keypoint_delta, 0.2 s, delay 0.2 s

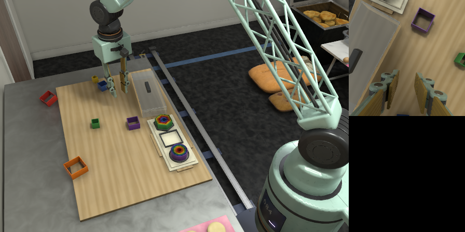R -218 825 1041, 1 100 -1, -81 0 -59, 36. Base. Camera 925, 1 68 73, 100 -1 0

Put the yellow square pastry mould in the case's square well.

R436502576493500506498499500 B500500500
